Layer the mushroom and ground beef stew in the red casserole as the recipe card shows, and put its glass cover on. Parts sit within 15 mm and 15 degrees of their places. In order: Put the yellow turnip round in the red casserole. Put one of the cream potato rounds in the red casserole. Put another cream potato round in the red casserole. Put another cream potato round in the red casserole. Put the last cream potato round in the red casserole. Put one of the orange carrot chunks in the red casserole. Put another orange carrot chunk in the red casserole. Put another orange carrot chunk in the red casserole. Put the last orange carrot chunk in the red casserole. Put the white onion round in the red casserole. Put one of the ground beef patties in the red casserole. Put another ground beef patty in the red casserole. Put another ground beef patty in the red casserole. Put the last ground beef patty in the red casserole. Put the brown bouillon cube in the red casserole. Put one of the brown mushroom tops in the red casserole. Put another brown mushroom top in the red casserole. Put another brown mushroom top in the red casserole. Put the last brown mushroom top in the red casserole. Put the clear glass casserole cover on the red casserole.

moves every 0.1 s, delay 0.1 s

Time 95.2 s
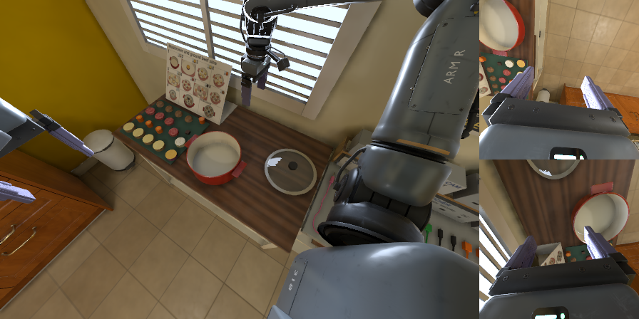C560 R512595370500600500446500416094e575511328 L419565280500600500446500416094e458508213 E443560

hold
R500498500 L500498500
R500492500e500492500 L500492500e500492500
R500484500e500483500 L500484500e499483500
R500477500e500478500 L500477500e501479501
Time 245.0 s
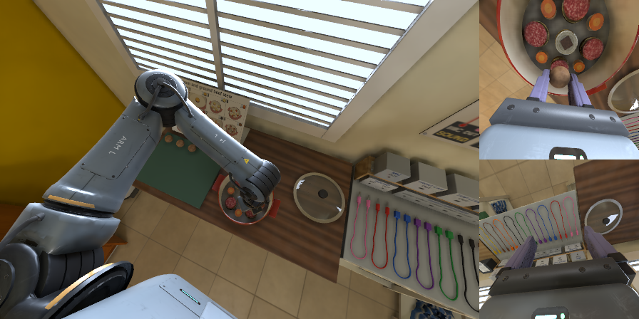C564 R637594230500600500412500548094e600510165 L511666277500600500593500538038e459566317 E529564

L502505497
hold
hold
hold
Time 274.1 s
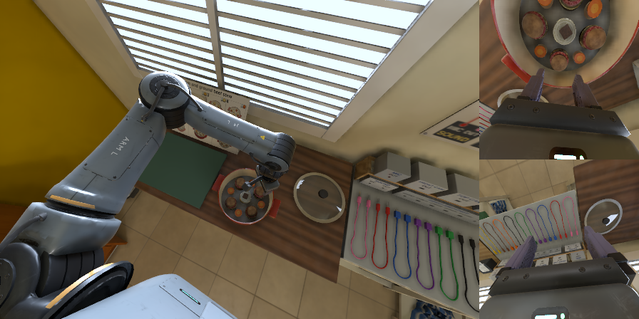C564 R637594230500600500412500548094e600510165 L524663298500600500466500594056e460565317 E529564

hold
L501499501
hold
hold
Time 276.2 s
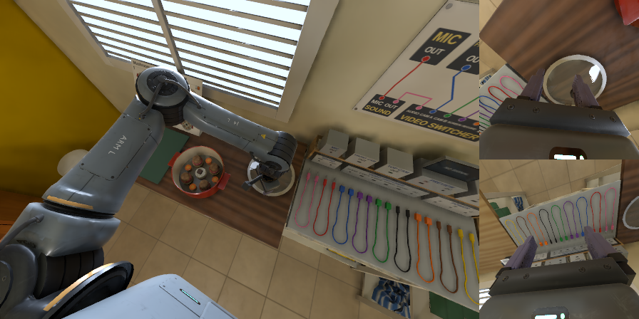C564 R638593230500600500412500548094e600510165 L524662297500600500466500594056e460563317 E529564

L502500506 B500500500
L507501512
L513503521
L517503531
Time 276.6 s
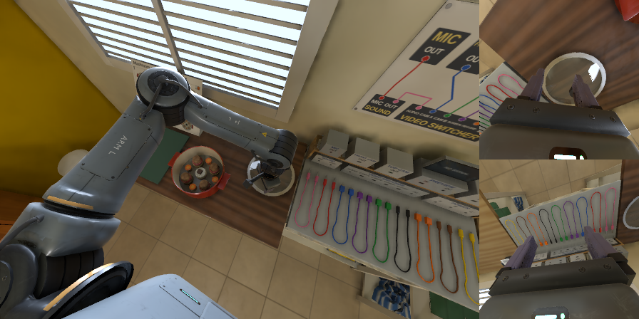C564 R637593230500600500412500548094e600510165 L526662300500600500466500594056e460563317 E529564

L521503536
L521504537
L518504532e518502492
L514502526e516500492
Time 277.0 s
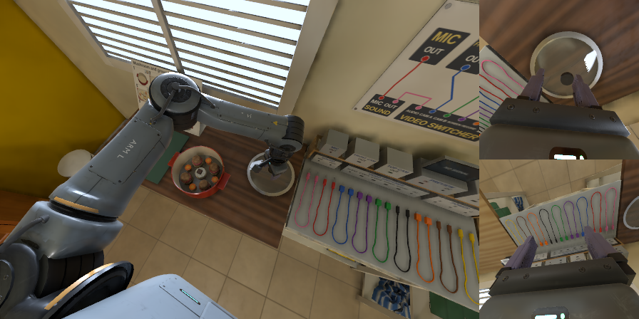C564 R637593230500600500412500548094e600510165 L534663315500600500466500594056e467565314 E529564

L510501518
L506501510
L502501504
hold
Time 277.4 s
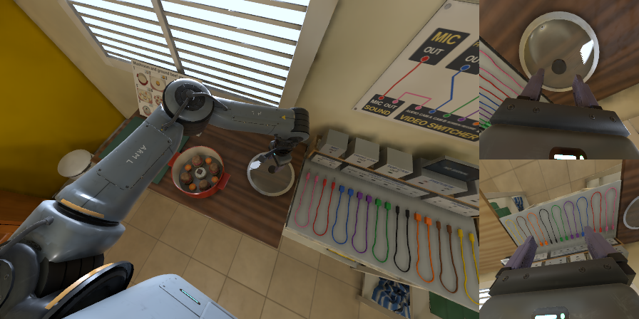C564 R637594230500600500412500548094e600510165 L539664323500600500466500594056e472566311 E529564

L500500500
hold
hold
hold
L501506501
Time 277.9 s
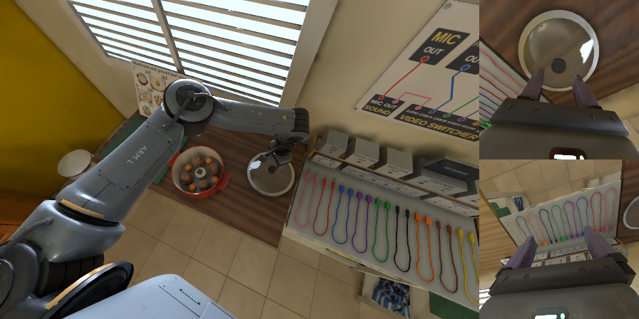C564 R637594230500600500412500548094e600510165 L539664324500600500466500594056e472566311 E529564

L502514501
L502525500
L503532500
L502531500
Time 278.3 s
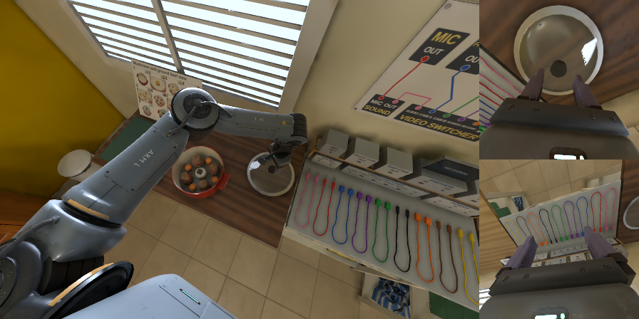C564 R637594230500600500412500548094e600510165 L540673324500600500466500594056e474570310 E529564

L501525500
L500518500
L500511500500500500472
L500505500
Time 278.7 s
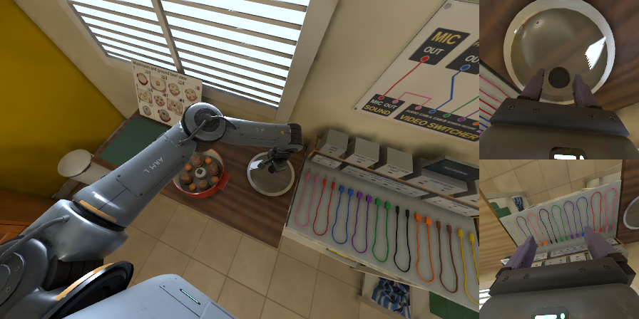C564 R637594230500600500412500548094e600510165 L540683324500600500466500594056e477578308 E529564

hold
L500501500
hold
L500500500
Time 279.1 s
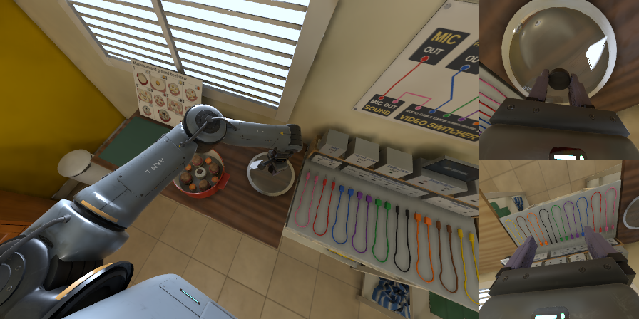C564 R637594230500600500412500548094e600510165 L540684324500600500466500594039e477579307 E529564

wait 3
L500494500
L500487500
L501474501e495479505
L499461501
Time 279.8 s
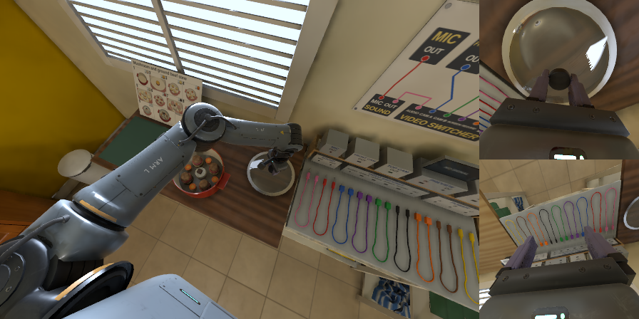C564 R637594230500600500412500548094e600510165 L540681324500600500466500594039e477578308 E529564

L494454501
L491454500
L483458500
L475461500
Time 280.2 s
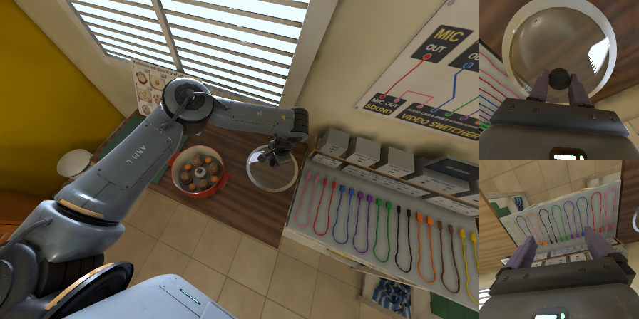C564 R637592230500600500412500548094e600509165 L538662324500600500466500594039e471564312 E529564

L467468500
L461476499500500500500e460475511
L456485499e460474508
L455491499e458484507
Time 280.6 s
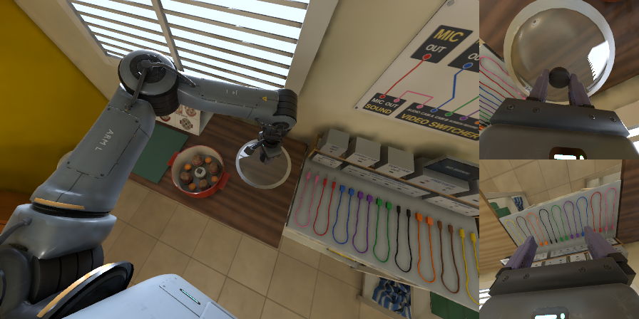C564 R637593230500600500412500548094e600510165 L524649323500600500466500594039e455554317 E529564

L454496498e456494506
L454497499e455496504
L453498499e455497501
L453498499e454499499
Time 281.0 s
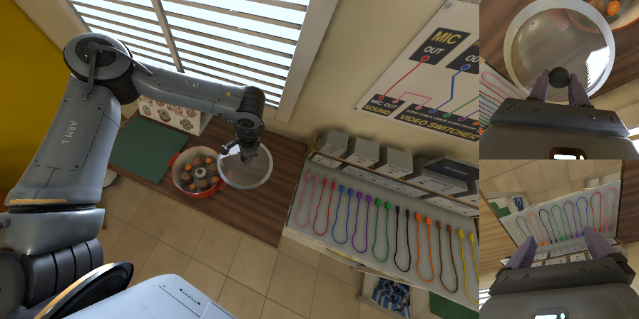C564 R637593230500600500412500548094e600510165 L503648323500600501466500594039e435550320 E529564

L454498499e456499496
L454499499e456499493
L454499499e455503491
L454498498e455504488
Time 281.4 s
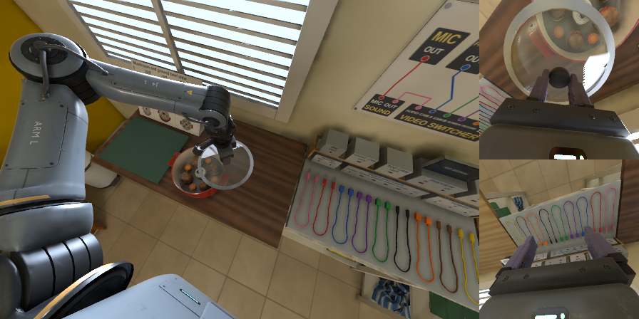C564 R637593230500600500412500548094e600510165 L482647322500600500466500594039e415550318 E529564

L455498499e455503485
L456499499e457505483
L462499499e462507483
L469500499e470507485
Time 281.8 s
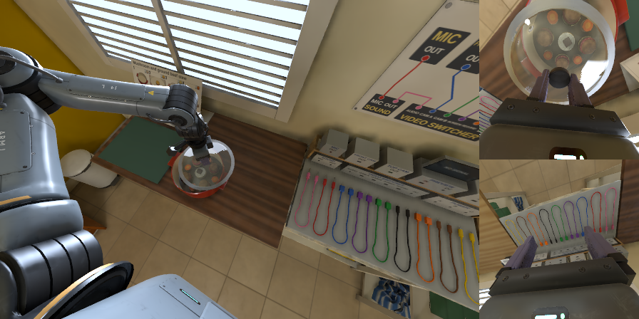C564 R637593230500600500412500548094e600510165 L462647322500600500466500594039e394552312 E529564

L480500500e482504490
L488500500
hold
hold
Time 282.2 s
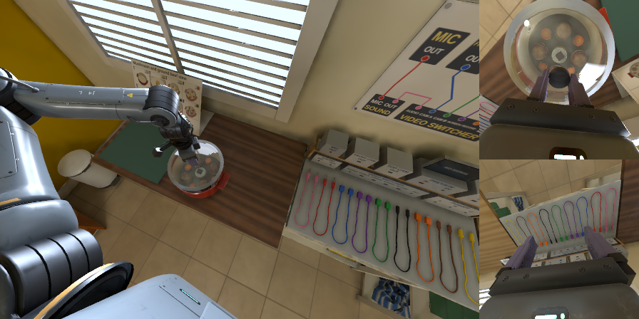C564 R637593230500600500412500548094e600510165 L452648321500600500466500594039e385555307 E529564

hold
hold
L499503501
L500508501
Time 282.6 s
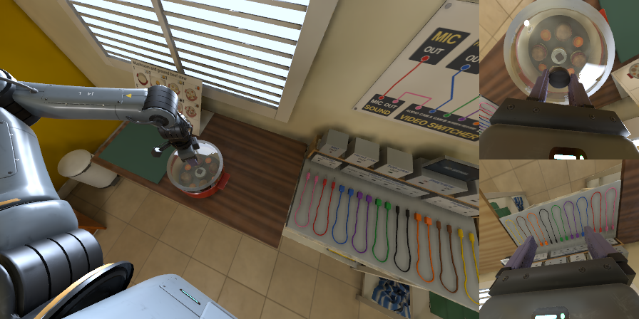C564 R637593230500600500412500548094e600510165 L452648321500600500466500594039e385555307 E529564

L500513500
L501516500
L500516501
L500513501
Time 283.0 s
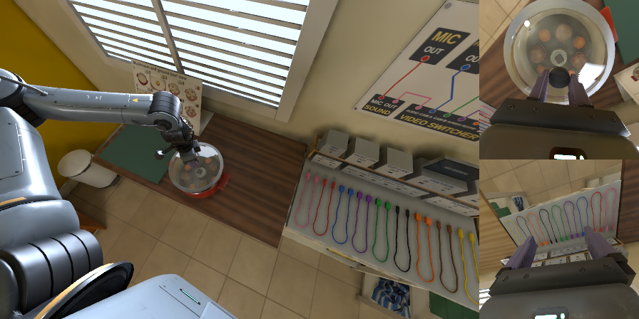C564 R637593230500600500412500548094e600510165 L452654321500600500466500594039e386557308 E529564

L499509500
L500507500
L500504500
L500502500
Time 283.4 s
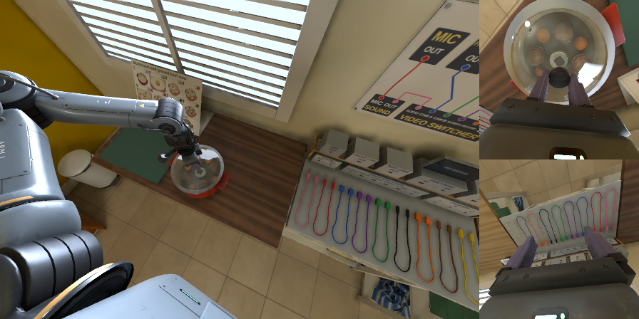C564 R637593230500600500412500548094e600510165 L452660321500600500466500594039e387559309 E529564

hold
hold
L500498500
hold
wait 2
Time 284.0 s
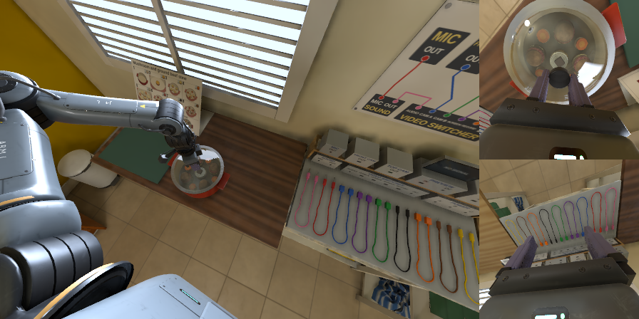C564 R637593230500600500412500548094e600510165 L452660321500600500466500594039e387559309 E529564

L500500500500500500531
hold
hold
hold
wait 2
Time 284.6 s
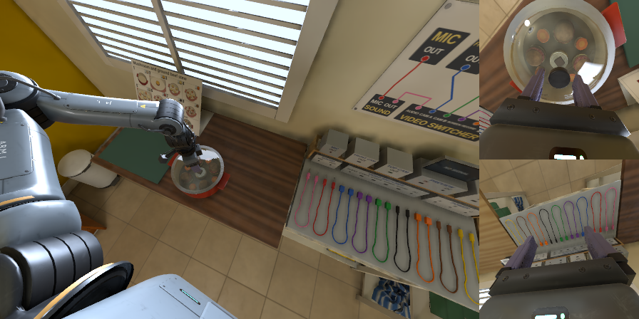C564 R637593230500600500412500548094e600510165 L452660321500600500466500594063e387559309 E529564

hold
hold
L500498500
L500491501
L500481501
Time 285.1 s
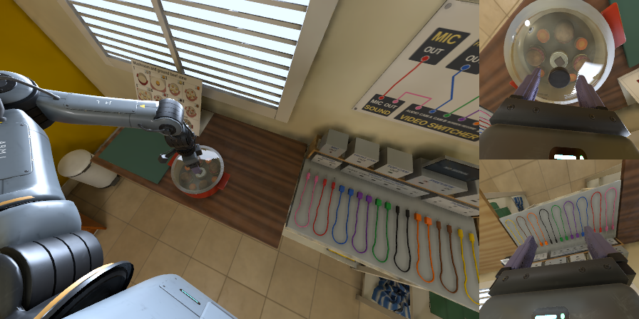C564 R637593230500600500412500548094e600510165 L452659321500600500466500594070e387559309 E529564

L499466501
L494457503
L484458508
L476467512
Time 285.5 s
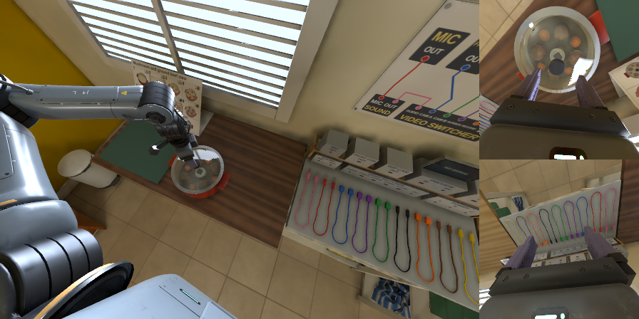C564 R637593230500600500412500548094e600510165 L450644323500600501466500594070e383556306 E529564

L472480515e481498484
L473490515e484498486
L481496511e490498491
L489499506e495497495
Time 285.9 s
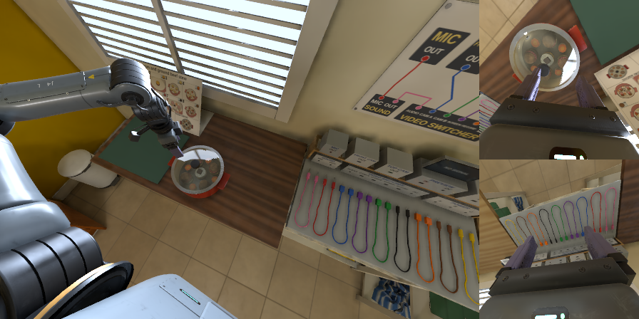C564 R637593230500600500412500548094e600510165 L438636329500600500466500594070e374555299 E529564

Le498498498
hold
hold
L500500500
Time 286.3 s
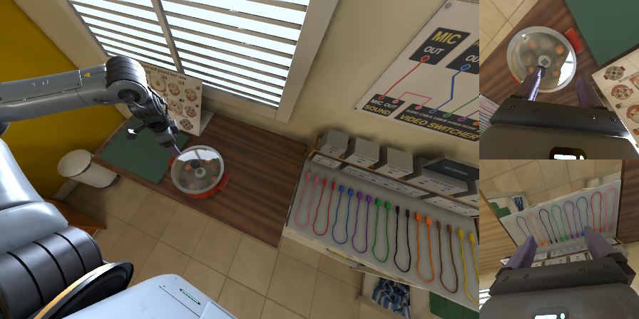C564 R637593230500600500412500548094e600510165 L437636330500600500466500594070e373554298 E529564

hold
hold
hold
hold
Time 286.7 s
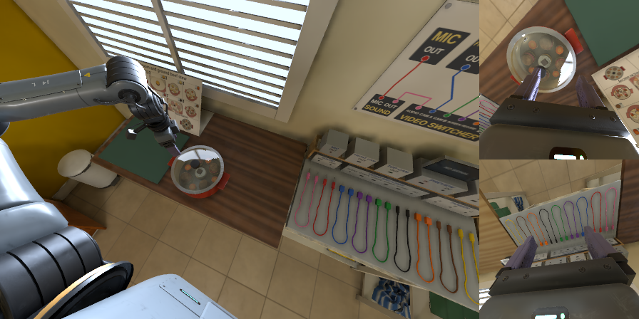C564 R637593230500600500412500548094e600510165 L437636330500600500466500594070e373554298 E529564

hold
hold
hold
hold
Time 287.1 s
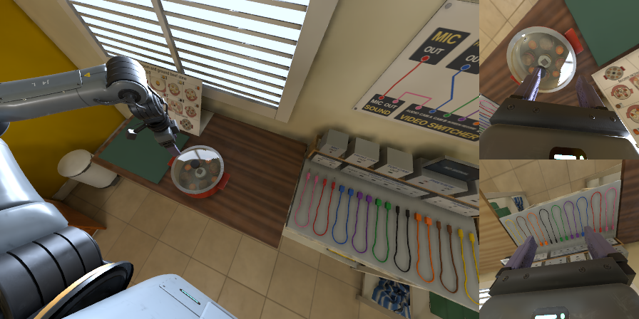C564 R637593230500600500412500548094e600510165 L437636330500600500466500594070e373554298 E529564

done
